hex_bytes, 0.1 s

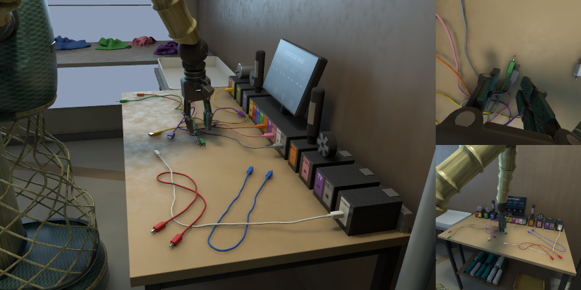R -50 464 1127, 7 100 1, -95 7 -29, 44. Base. Camera 523, 1 43 90, 100 -2 0

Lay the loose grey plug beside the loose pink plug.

81B7DE8328BE810825B74800800800
